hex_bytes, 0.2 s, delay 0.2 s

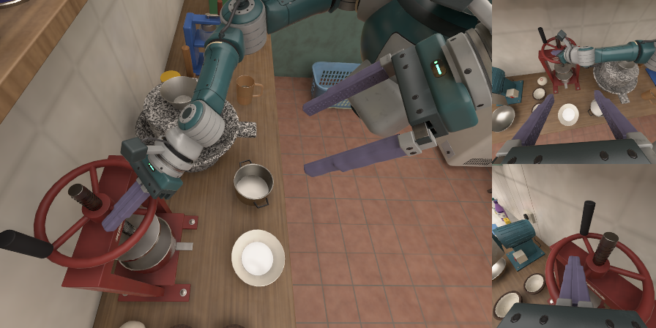R -207 407 123, -66 50 -55, -64 0 77, 0. L 97 226 181, -64 76 11, 9 -7 99, 80. Camera 882, 5 85 52, 100 -5 0

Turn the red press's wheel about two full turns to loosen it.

79193572F800800800FFF8007FF800800800800000
